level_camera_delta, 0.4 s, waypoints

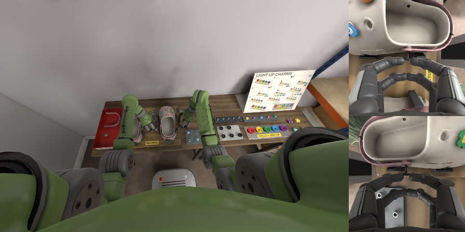R 46 724 347, -38 90 -22, -9 20 98, 10, tips 19 -13 131, 18 12 131, -18 6 131, -18 -6 131. L -128 723 330, 42 89 -15, 9 -20 -97, 10, tips 18 13 131, 18 -12 131, -18 -6 130, -18 6 130. Base. Head -5 60. Camera 777, 0 87 50, 100 0 0

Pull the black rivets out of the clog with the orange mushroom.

R535512541521499479490t500505497i500493496m500494496r500506496 L478513501514504523490t500496497i500507496m500505498r500495498 B500500500 E501500
